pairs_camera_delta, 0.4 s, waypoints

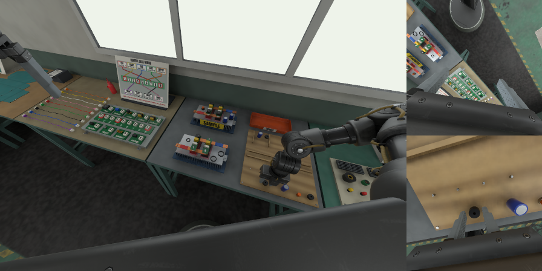R 309 228 682, 0 61 79, 95 24 -19, 36. L -366 -75 274, 0 61 79, -94 28 -22, 110. Base. Camera 1532, 0 -61 -79

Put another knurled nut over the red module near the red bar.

R: position x=+0 y=+2 z=+3 rotation rx=+0.1 ry=+0.0 rz=+0.0 grip=-36 | L: position x=+0 y=-1 z=+0 | base forward=+0 left=+0 turn_left=+0.0
